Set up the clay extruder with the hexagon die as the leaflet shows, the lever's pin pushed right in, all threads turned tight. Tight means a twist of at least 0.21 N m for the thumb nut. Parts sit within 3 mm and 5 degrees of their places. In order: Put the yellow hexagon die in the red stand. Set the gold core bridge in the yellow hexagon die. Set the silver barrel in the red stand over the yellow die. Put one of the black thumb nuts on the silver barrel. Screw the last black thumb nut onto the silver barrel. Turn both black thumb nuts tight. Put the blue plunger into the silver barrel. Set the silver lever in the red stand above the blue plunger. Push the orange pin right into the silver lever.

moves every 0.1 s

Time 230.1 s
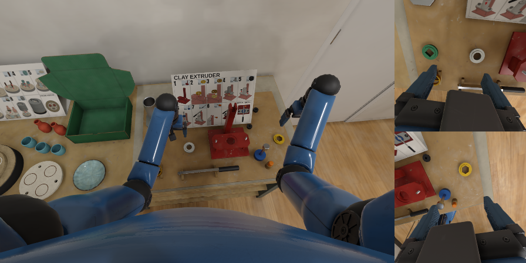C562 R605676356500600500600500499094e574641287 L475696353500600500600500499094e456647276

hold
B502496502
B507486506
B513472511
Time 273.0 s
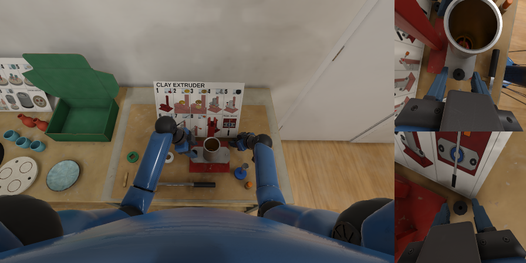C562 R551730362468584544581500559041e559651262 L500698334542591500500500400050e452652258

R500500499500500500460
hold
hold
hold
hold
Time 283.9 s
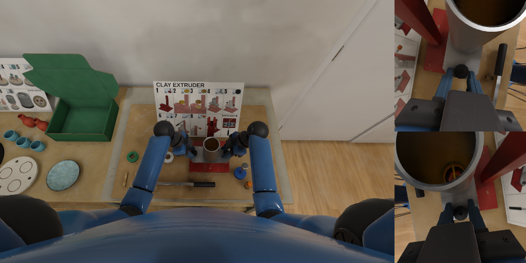C562 R533707335458591500500501600032e556652256 L496707336542591500500500400032e451652259

R497500495 L497500495
R507500494 L507500494
R516500495 L516500495
R520500496 L521500496
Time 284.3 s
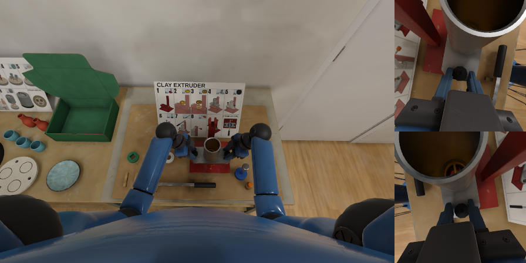C562 R536707333458591500501500600033e557652253 L500707333542591500500500400032e452652256

R519500499 L519500498
R514500502 L514500501
R503500504 L504499503
R493499506 L493499505
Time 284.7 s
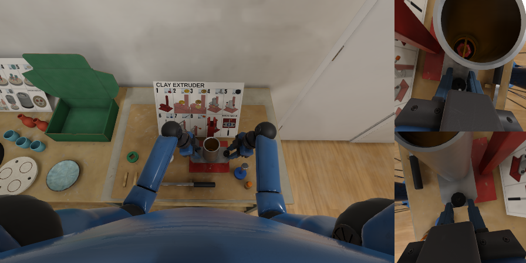C562 R539708335458591500501500600032e557652256 L503707335542591500500500400032e452652260

R484499504 L484500504
R479499503 L480501503
R481499501 L481500501
R487500498 L486500498
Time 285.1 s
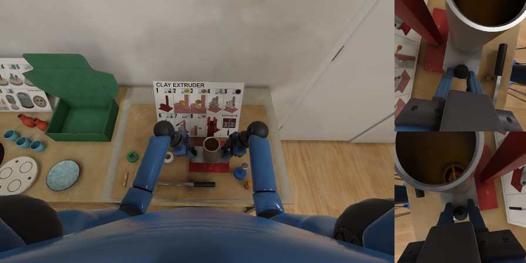C562 R532707335458591500501501600032e557652256 L496707335542591500500500400032e452652259

R497500495 L497500495
R507500494 L508500494
R516500495 L516500495
R520500496 L521500496
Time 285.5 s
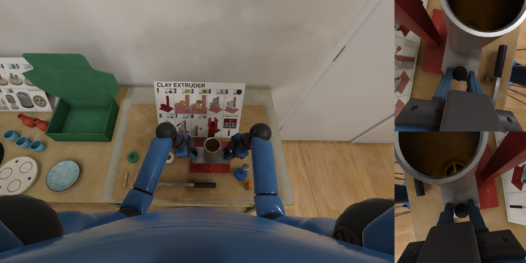C562 R535707333458591500501500600032e557652253 L499707334542591500500500400032e452652256

R519500499 L519500498
R515500501 L514500500
R508499501 L508499501
hold
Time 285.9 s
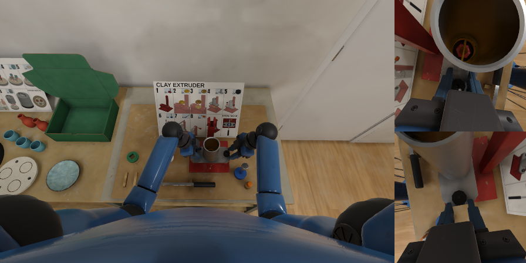C562 R540707334458591500501500600032e557652255 L504707335542591500500500400032e453652259

hold
L500500500
hold
hold
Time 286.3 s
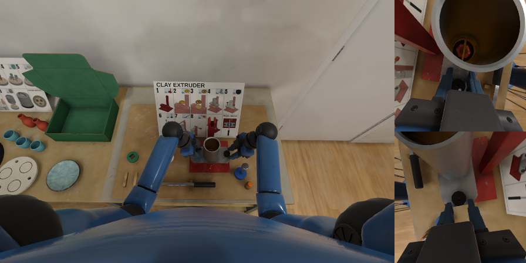C562 R541707334458591500501500600032e558652255 L504707334542591500500500400032e453652259

R496500503 L496500502
R490500505 L490500505
R484500504 L484500504
R480499504 L480500503
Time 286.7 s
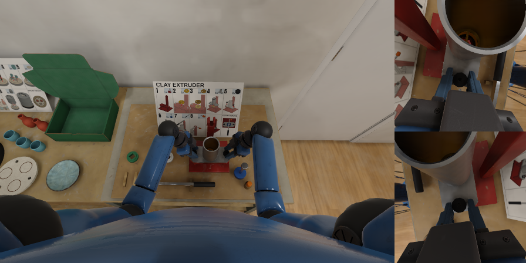C562 R535708336458591499500501600033e556652257 L499707336542591500500500400032e452652260

R481499501 L481500501
R486499498 L486500498
R497500496 L496500495
R507500494 L507500494
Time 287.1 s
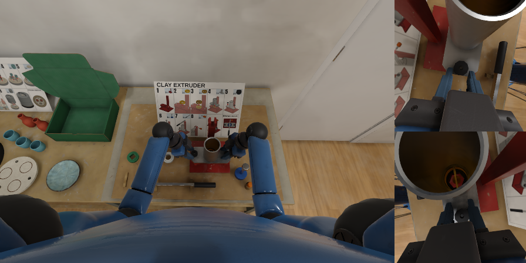C562 R533707334458591500501500600032e557652254 L496707334542591500500500400032e452652256

R516500495 L516500495
R520500496 L521500496
R519500499 L520499498
R514499501 L514499501
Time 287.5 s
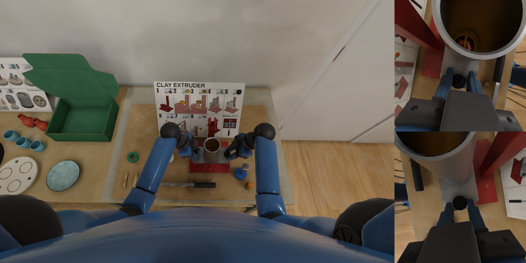C562 R539707334458591500501500600032e557652254 L503707334542591500500500400032e453652258

R504499504 L504499504500501499500
R493500506 L493500505
R484500505 L484500504
R479499503 L480500503
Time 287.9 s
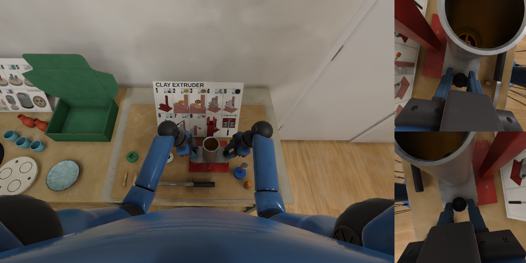C562 R537708336458591499500501600033e556652257 L500707336542591500499500400032e452652260

R480499501 L481500500
R485500498 L485500498
R495500496 L496500495
R506500494 L507500494
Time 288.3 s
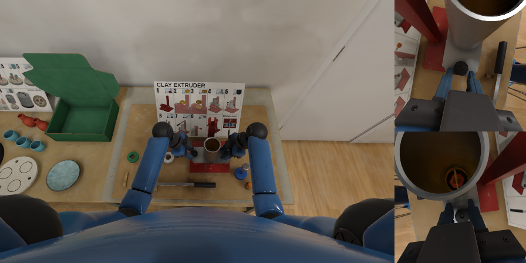C562 R533707334458591500501500600032e557652254 L496707334543590500499500400032e452652256

R516500495 L516500495
R522500496 L521500496
R521500499 L521500498
R514500501 L515500501
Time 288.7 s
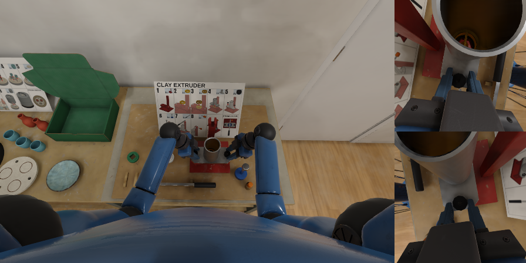C562 R539707334458591500501500600032e557652254 L503707334542591500500500400032e453652257

R499499501500499500500 L501499501499499500500
R487500501500498500491 L487499501500498500491
R487500500500499500500 L487500500
R493499500500501500500 L494500500500502499500
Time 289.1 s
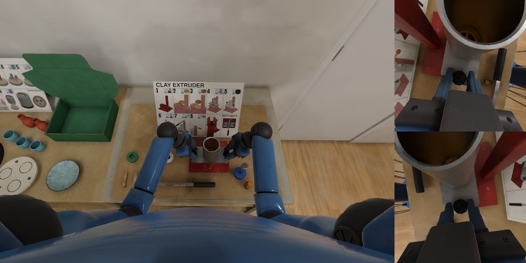C562 R536707334458591500500500600031e557652255 L500707334542591500501500400032e452652258

R498499500
R499500500500502500500 L500500499500502500500
R499500500500510501500 L500500499500509501500
R499500500500519501493 L499500499500518501494
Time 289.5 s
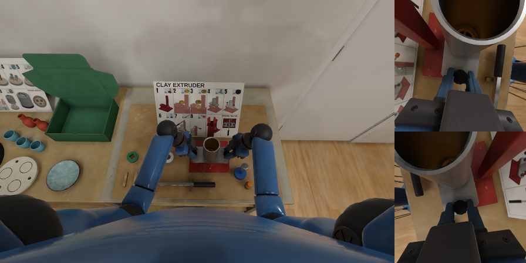C562 R536707335458591504510500600029e557652253 L499707335542591496490500400028e452652260

R499500501500525500500 L500500499500525500500
R499500501500528500500 L500500499500528500500
R500500501500529500500 L500500499500529500500
R501500501500528500500 L500500499500529500500
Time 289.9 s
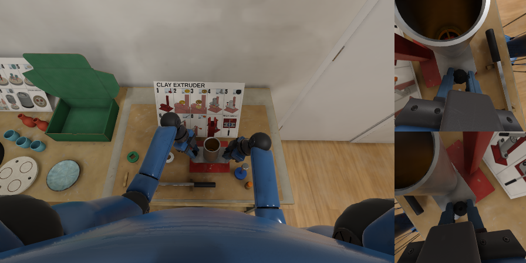C562 R536707335462591519544500590028e557652244 L500707334538591482457500410028e455650268

R501500500500526500500 L500500499500527500500
R501500500500523500500 L500500499500524500500
R501500500500515500500 L499500499500515500500
hold
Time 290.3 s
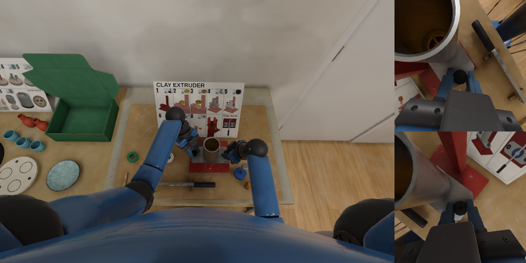C562 R536707335469590530569500573029e557652238 L499707334531590470431500428029e457648275

hold
R501500500499510500500 L500500500500509500500
R501500500499519500500 L499500500500518500500
R501500501500522500500 L499499500500522500500
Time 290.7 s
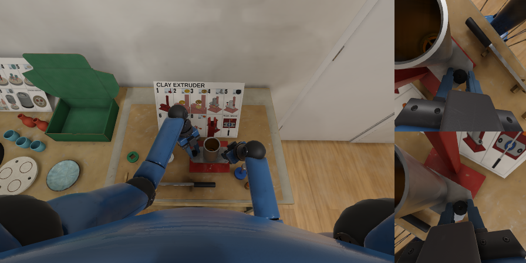C562 R536708335475591534580500560030e558652236 L499707334525590466419500441029e459647278

R501500501500521501500 L500499499500520500500
R501499501500513501500 L500499499500512500500
R500499501500505500500
L500499500500502500500
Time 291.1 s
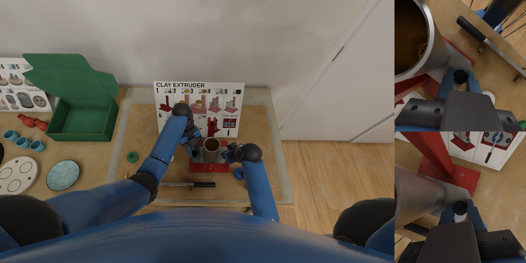C562 R536708335480591537588501547029e558651234 L499707334520590463412500452028e461645281

hold
R500499500501501500510 L500499500500502500510
R500499500501501500509 L500499500500502500509
R500499500500500500500
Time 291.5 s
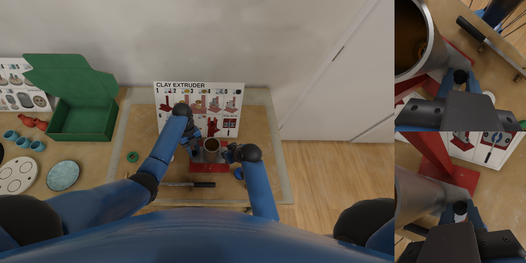C562 R536707335480591538589500546034e558651234 L499707334520590462412500453028e461645281

hold
hold
hold
R500499500500500500508 L500498500500499500508
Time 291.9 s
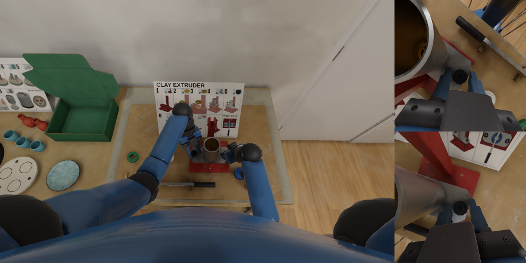C562 R536707335480591537589500546038e558651234 L499707334520590462411500454037e461645281

R501488499500498500500 L499489499500497500500
R502476498501495501511 L498479498500493500500
R507468493502485502500 L496478497501481500500
R514466485503474503506 L493482495500470500507
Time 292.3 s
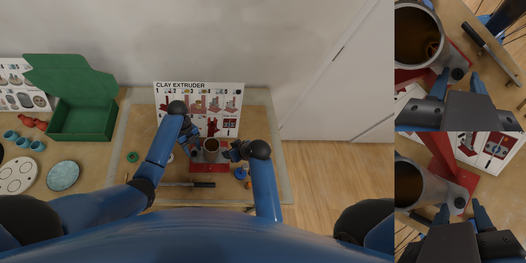C562 R538696333472589535580501560054e557651233 L498699333527591468423500436045e459647277

R524473477504469505500 L491485494500466500500
R531484471504468505500 L491487493500465500497
R529499472504469505500 L490489490500464500500
R523513477504472505500 L489491486500464500500
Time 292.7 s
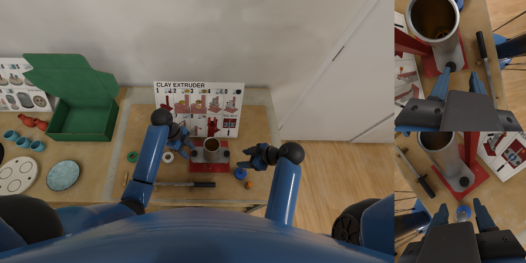C562 R550692321451584523544501590054e552651233 L493694330539591487467501406042e453651263

R516517485503478503500 L489496479499464500500
R510515491501485501500 L488502473499464500496
R504509495500493500500 L489512469499464500500
L491520468499464500500
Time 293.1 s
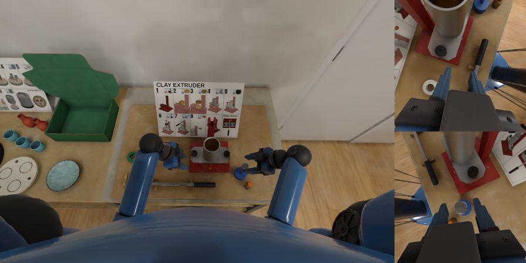C562 R554697318446583515526500596054e552652237 L489695319541591505514500401038e447652239

R500500499500500500500 L494525471500464500500
L497527476501465500500
L499525481500466500500
L499522485500468500500
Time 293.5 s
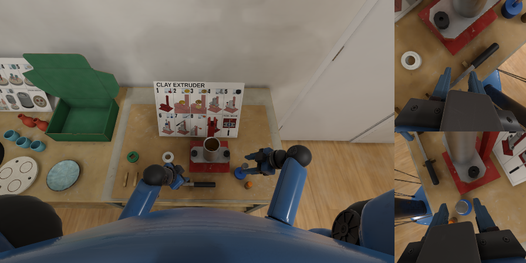C562 R554697318446583515526500596054e552652237 L487708308531591528567500426038e437647220

L500516490501475499500
L500510493501483499500
R500500500 L500505496500491500500
hold
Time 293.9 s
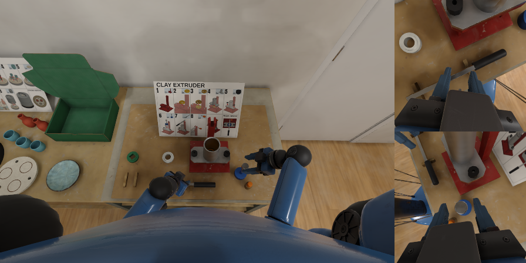C562 R554697318446583515526500596054e552652237 L488712305524591535581500442038e430646219

hold
R500505500
R500510500
R500511500
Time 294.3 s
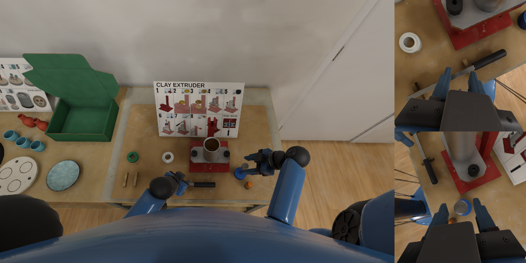C562 R554700318446583515526500596054e552652237 L487712305524591535581500442038e430646219

R500509500500500500460
R500506500500500500460
R500503500500500500460
hold
